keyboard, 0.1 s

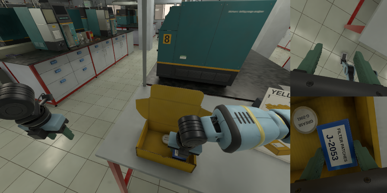R 149 481 247, 7 98 21, 96 0 -30, 55. L -320 381 254, 1 98 18, 100 -1 -2, 60. Base. Camera 1393, 0 60 80, 100 0 0

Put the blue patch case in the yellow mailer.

R> f12 x11
